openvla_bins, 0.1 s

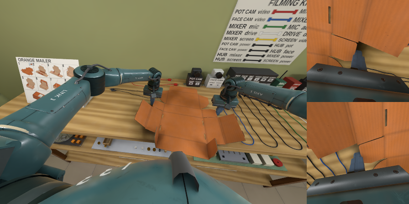R 390 67 621, 5 73 68, -97 -12 19, 0. L -7 4 687, -6 71 70, -98 -19 11, 0. Base. Head 12 44. Camera 509, 0 -72 -70

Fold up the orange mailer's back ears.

122 122 124 129 127 129 0 134 123 122 128 128 128 0 128 128 128 128 128
